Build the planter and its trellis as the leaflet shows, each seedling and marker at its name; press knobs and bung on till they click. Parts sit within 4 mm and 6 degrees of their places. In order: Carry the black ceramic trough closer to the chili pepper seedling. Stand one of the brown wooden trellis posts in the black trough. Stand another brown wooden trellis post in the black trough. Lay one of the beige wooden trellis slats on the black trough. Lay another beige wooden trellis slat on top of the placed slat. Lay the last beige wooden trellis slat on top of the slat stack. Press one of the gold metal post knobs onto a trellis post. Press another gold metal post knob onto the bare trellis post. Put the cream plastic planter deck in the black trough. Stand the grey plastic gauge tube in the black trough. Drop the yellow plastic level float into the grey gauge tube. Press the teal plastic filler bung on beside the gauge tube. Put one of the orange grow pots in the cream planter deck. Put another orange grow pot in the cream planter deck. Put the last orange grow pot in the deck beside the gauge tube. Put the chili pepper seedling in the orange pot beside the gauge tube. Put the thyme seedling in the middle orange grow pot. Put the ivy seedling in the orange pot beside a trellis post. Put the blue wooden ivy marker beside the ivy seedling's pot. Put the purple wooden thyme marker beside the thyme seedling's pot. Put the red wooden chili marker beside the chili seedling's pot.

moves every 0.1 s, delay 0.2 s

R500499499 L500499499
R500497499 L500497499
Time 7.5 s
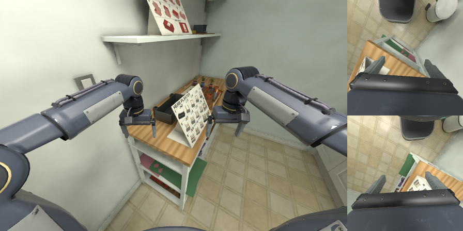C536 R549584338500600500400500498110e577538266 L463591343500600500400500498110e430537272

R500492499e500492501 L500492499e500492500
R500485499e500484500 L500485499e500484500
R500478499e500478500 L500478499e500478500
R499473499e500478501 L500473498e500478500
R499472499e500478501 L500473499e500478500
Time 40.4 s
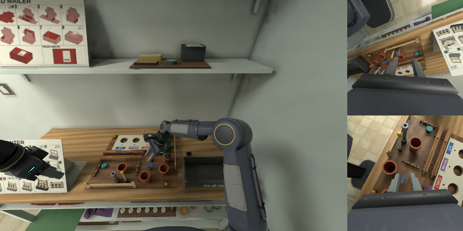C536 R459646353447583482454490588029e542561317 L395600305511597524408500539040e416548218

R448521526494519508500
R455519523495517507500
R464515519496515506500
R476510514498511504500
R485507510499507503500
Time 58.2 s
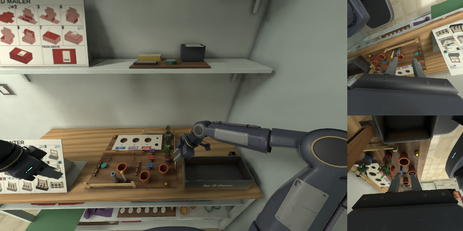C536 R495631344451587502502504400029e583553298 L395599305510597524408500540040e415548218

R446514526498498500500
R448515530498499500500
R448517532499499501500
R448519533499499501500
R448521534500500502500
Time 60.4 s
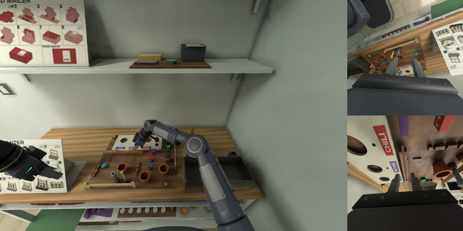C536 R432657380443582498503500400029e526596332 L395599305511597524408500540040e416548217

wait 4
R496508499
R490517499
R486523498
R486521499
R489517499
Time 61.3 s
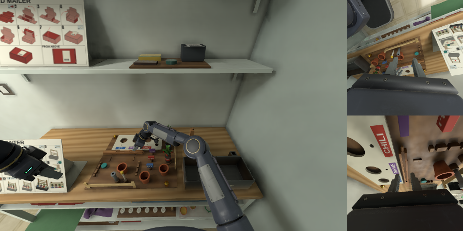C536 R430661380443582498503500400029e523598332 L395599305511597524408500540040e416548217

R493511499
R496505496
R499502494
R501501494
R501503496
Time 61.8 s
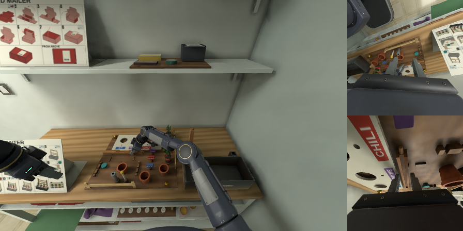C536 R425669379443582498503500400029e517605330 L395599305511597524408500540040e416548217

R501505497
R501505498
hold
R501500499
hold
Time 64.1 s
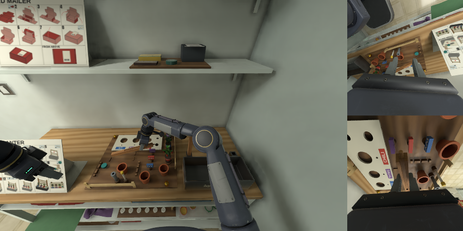C536 R451643369469595496510499400019e532579327 L395600305511597524408500540040e416548217

R561468478501499483500
R561469477501499483500
R562471477501499484500
R562471478501500484500e526476475
R563470480501500484500
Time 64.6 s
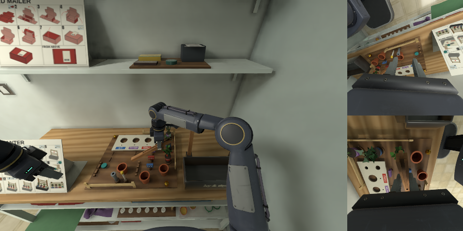C536 R482627359498600498511498401019e545559315 L395599305511597524408500540040e416548217

R565470483501501484500
R564471486501501484500
R567472490502501483500
R567474494502501484500
R568476499503502484500
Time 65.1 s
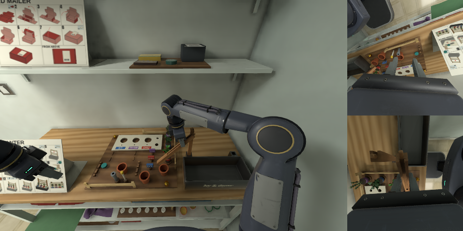C536 R514612351525597501510499401019e558547301 L395599305511597524408500540040e416548218

R568479505503502484500
R570482510503502483500
R570486513502502483500
R567490514501502483500
R564493515501502483500
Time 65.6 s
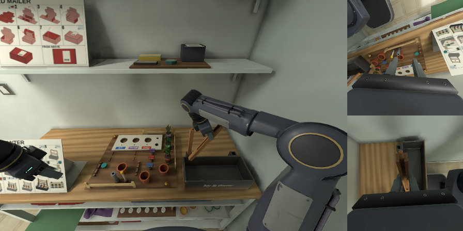C536 R548601353551586505507502400019e567542290 L395599305511597524408500540040e416548218

R561496515501502483500
R557498514500502484500
R551500513499502486500
R545501511499501488500
R536501509499501490500
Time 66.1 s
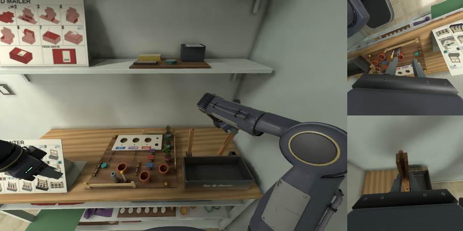C536 R579599361573568503503501400019e570543290 L395599305511597524408500540040e415548218

R526501506500501492500e505505507
R516500503500500495500
hold
hold
hold
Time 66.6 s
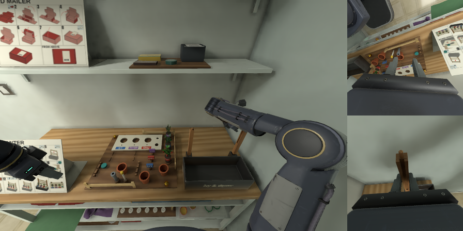C536 R593599365582557502502500400019e572546294 L395599305511597524408500540040e415548217

hold
hold
hold
hold
R500500499
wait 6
R501501498
R501503499
R501504500
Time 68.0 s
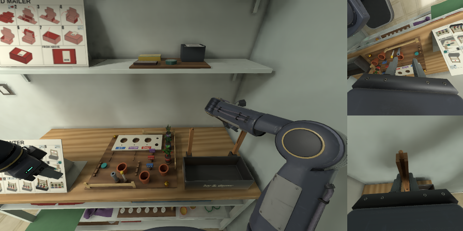C536 R593600365582557502502500400019e572546294 L395599305511597524408500540040e415548217

R501505500
R501505500501500501500
R501506499
R500505499
R501499499
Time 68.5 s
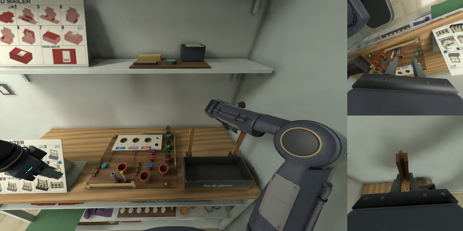C536 R593602366582558502502500400019e573546295 L395599305511597524408500540040e415548217

R501499500
hold
hold
hold
hold
hold
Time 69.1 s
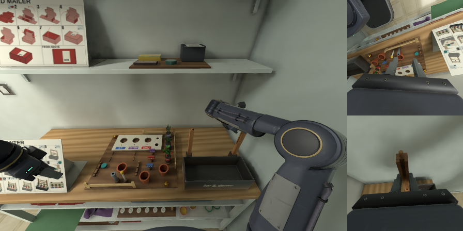C536 R593602366582558502502500400019e573546294 L395599305511597524408500540040e415548217

R500500499
R500503499
R500505499
R500506498
R500504498
hold
R500500499
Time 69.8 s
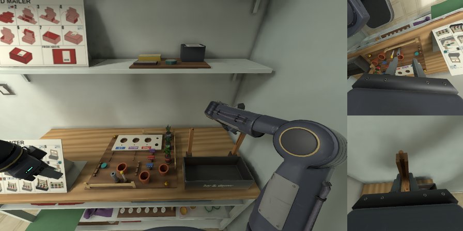C536 R593605366582557502502500400019e573547295 L395599305511597524408500540040e415548217

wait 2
R500509499500500501500
R500519499
R500525499
R499525499
R499521499
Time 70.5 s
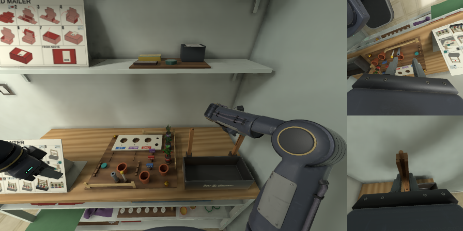C536 R593609366582557502502500400019e573547297 L395599305511597524408500540040e415548218

R500516499
R500510499500501502500
R500507499
R499504499500500501500
hold
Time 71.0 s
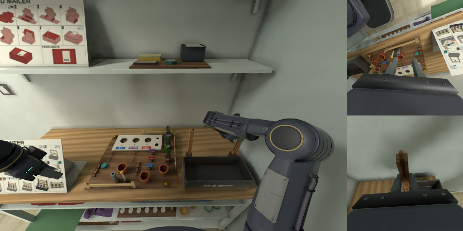C536 R593619366582558501502500400019e572550300 L395599305511597524408500540040e415548217

hold
hold
R500499499500500501510
hold
hold
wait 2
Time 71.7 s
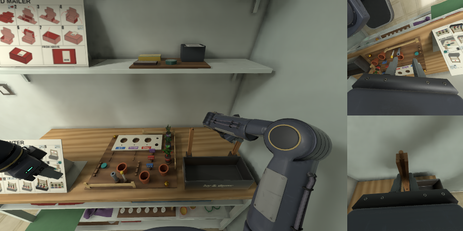C536 R593620366582558501502500400019e572550301 L395599305511597524408500540040e415548217

hold
R495496498
R485489498
R475483499
R470480499500501501500
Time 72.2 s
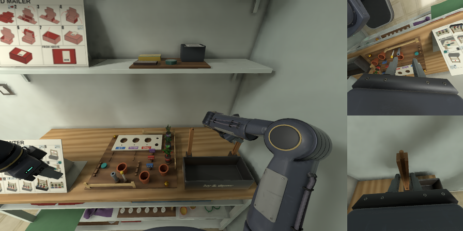C536 R592619366581558501502500400029e572550301 L395599305511597524408500540040e415548217

R470484500501504503500
R474493501503508506500
R475503503506513511500
R471511506508518516500
R465517509509521520500
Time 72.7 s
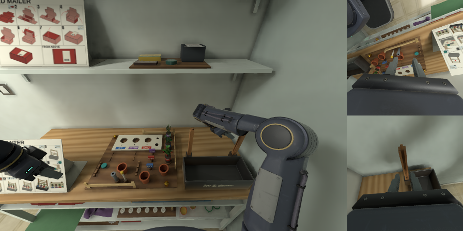C536 R577612366577563497494503400029e567549302 L395599305511597524408500540040e416548217

R462523512509523522500
R461528514509525522492e500519522
R461531516509526522500e502521522
R461531518508527522500
R459531520507527522500
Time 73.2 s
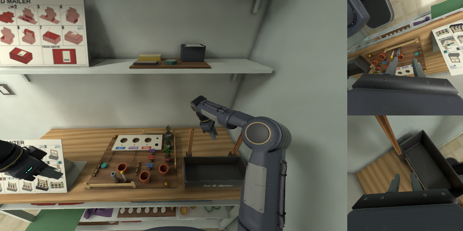C536 R558624372546587483453508412029e564557311 L395600305511597524408500540040e416548217

R458529520506526522500
R457528520505527522500
R455528522504528522500
R456528524503528521500
R456527525503528521500
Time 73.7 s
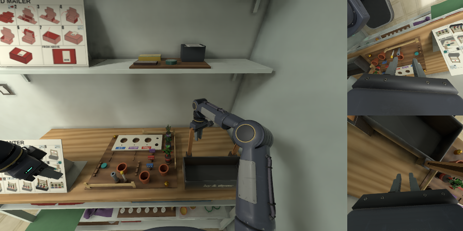C536 R536639383500598481417489445021e565568321 L395599305511597524408500540040e416548217

R457526525502527521500
R462522524501524519500
R469518520501520516500
R476513515501516512500
R484509510501511509500
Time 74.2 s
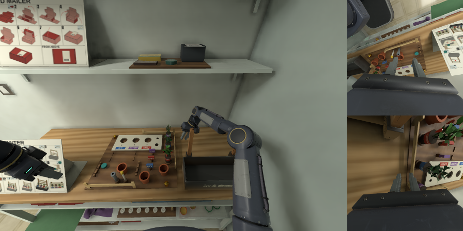C536 R514652395460591492410459486021e566580328 L395599305511597524408500540040e416548217

R491505505501506505500
R496502501500503502500
R499500499
hold
hold
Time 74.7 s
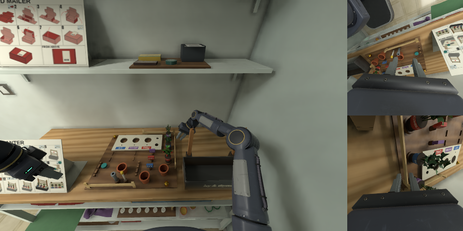C536 R507656399450586499414450499021e566584330 L395599305511597524408500540040e416548217

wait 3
R494509500501499500500
R488520500
R484527500
R485526500
R488521499
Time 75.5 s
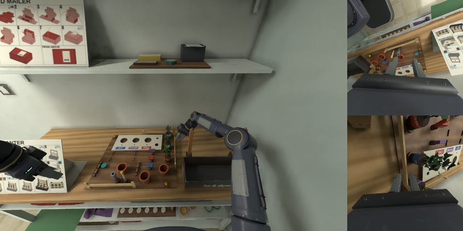C536 R505660400450586499414450498021e565586331 L395599305511597524408500540040e416548217

R492514499
R497506499
R499502499
hold
hold
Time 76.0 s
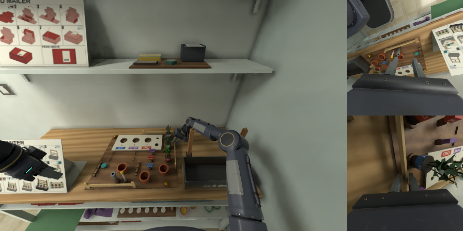C536 R499670399450587499413450498021e561591334 L395599305511597524408500540040e416548217

R504499499
R506499499
R508499499
R507500499500500500479
R505500499
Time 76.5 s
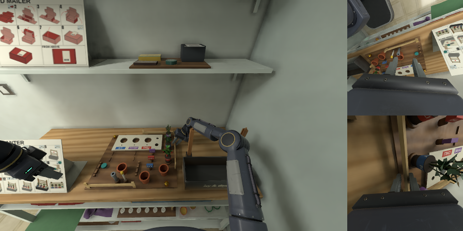C536 R501670399450587500413450498021e562591333 L395599305511597524408500540040e416548217

hold
R501499499
hold
R502501499
R502502499
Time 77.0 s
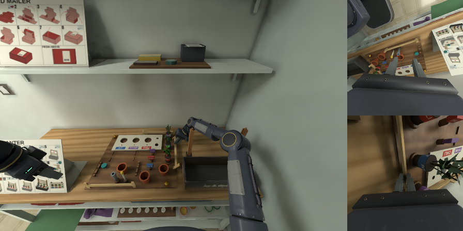C536 R502669400449586500414449498006e563591333 L395599305511597524408500540040e416548217

R502492499e501498499
R503480499499501499500e503492496
R508466498497504499500
R515458498494509500500
R524453497490515499500
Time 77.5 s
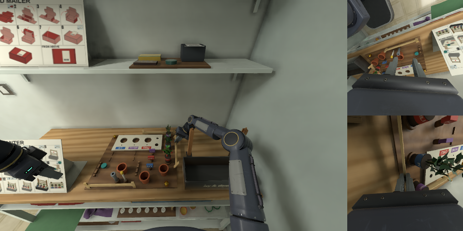C536 R503664400450587499413450499005e564590332 L395599305511597524408500540040e416548217

R531449496487520499500
R534446494487524499500
R536446492488527499500
R537447488489529498500
R538447485490530497500
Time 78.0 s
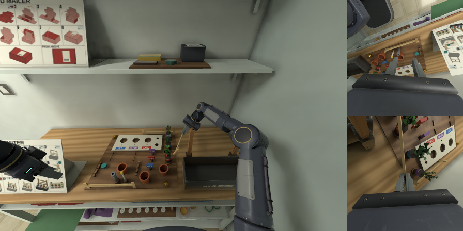C536 R516639398451587500419455537005e568576326 L395599305511597524408500540040e416548217

R538449481491531496500
R538453479492530496500
R541454476493529495500
R544458473493526494500
R546462470492524492500
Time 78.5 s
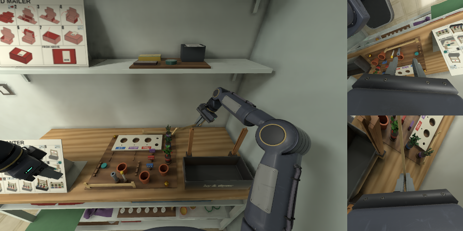C536 R536613390459591511449468580005e574557309 L395599305511597524408500540040e416548217

R547467468491522490500
R546473467490519487500
R544479468490517486500
R538485472491514486500
R531489477492511487500
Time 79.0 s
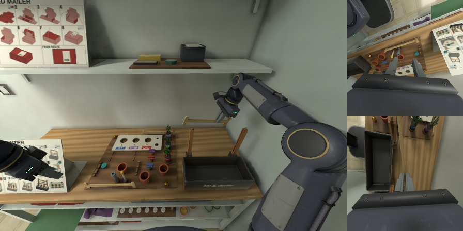C536 R560595375481598509482487598005e576546292 L395599305511597524408500540040e415548218

R523493482493508489500
R515495488495505492500
R507497494498503496500
hold
hold
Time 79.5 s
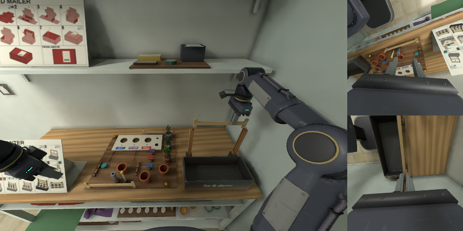C536 R573591366500600500497500600005e574543288 L395599305511597524408500540040e415548217

R501500499
hold
hold
hold
R500501499
R500503498500500499500
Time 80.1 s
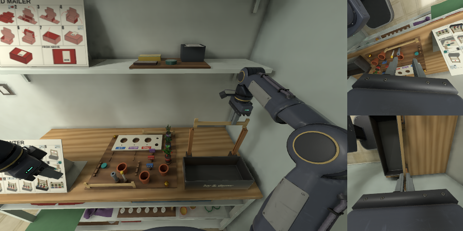C536 R573591366500600500498500600005e574543288 L395599305511597524408500540040e415548217

R500505498500500498500
R500505499500500498500
R500505499500500498500
R500505499
R500505498
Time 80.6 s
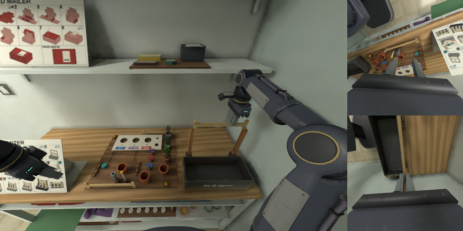C536 R573593366503600500498500600005e574543288 L395599305511597524408500540040e415548218

R500506498
R501505499
R501505499
hold
hold
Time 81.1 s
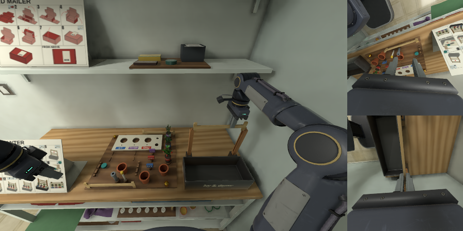C536 R573596366503600500498500600005e574543287 L395599305511597524408500540040e415548218

hold
R500510499
R500521499
R500529499
R500531499e506502501
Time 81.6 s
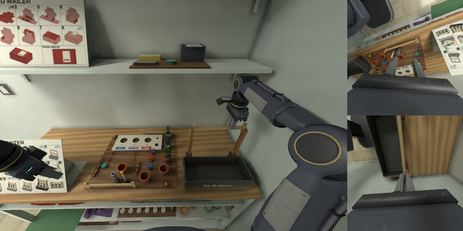C536 R573600366503600500498500600005e574543287 L395599305511597524408500540040e415548218

R500531499
R501531498
R501531498
R500531499
R500531499
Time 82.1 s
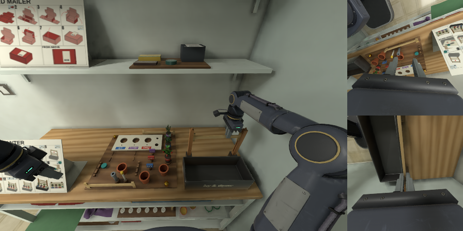C536 R573616366503600500498500600005e576544288 L395600305511597524408500540040e415548217

R500531499
R500530499
R500529499
R501524499
R501518499
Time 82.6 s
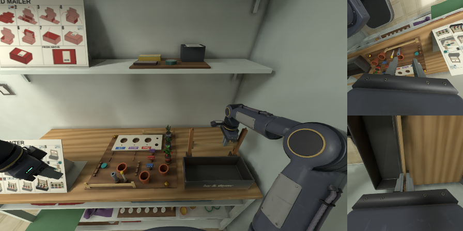C536 R573633366503600500498500600005e577546292 L395600305511597524408500540040e415548217

R500512498
R500507498
R501504499500500499500
hold
hold
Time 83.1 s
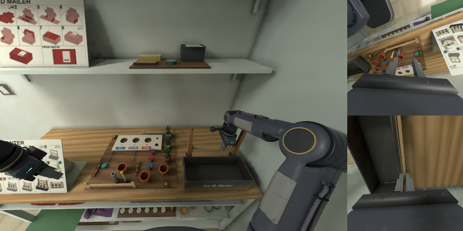C536 R573640366503600500498500600005e577548295 L395600305511597524408500540040e415548218

hold
R500500499500500500500
hold
hold
hold
R500499499
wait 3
R501499499500500500516
hold
hold
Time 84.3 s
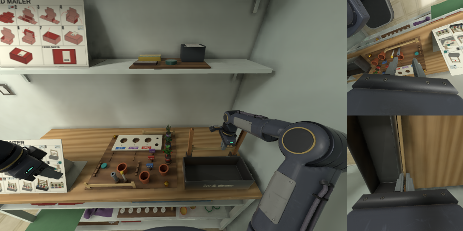C536 R573640366503600500498500600005e577548295 L395600305511597524408500540040e415548217

hold
hold
hold
R500497499 L502500501500499500500
R500489499 L507504509498496498500
R500480498501499500500 L513508519495492496500
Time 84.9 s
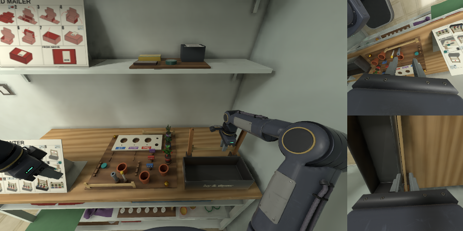C536 R573640366503600500498500600021e577548295 L395600305511597524408500540040e415548217

R501475497501496500500 L520514531492486494500
R501476495501493500500 L526518540490482492500
R502478491501487499500 L531520546489480491500
R503479486501481499500 L532521548490479491500
R504477479501475499500 L532523549490479491500
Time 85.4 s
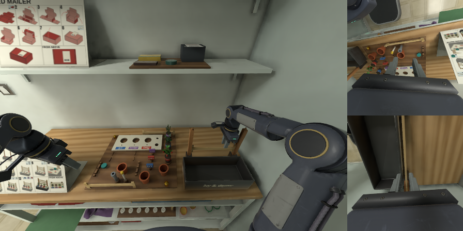C536 R573631365503600501493499600021e577545290 L403605318515598516403512522040e418541234

R505475474502471499500 L532523549491479490480
R507476469502468499500 L533524550491479490500
R509478466502467499500 L533524550492479490500
R510481464501467499500 L532524549492479490500
R510481463501467499500 L532524550493479489500
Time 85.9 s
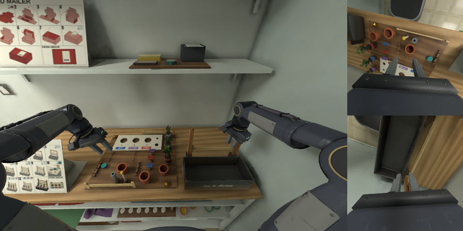C536 R575619354504600506450496586021e579540275 L419617344528596505406528482040e425538269

R509482464501468498500 L532524550493480489500
R509481465502467498500 L533525551493480489500
R509482465502467499500 L533526551493479489500
R510483465502468499500 L532525550494480488500
R510483464502467498500 L532525551494479487500
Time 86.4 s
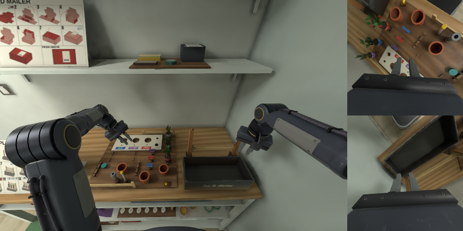C536 R580609336501599511410496543021e579537252 L436631370544590504426539445020e431549298

R509484464502467498500 L532525551494479487500e509540539
R508485466502468499500 L532525551494479487500
R508487469502471499500 L531525550495480487500
R507488474502475499500 L530524550496480487500
R505491479502480499500 L529522547496481487500
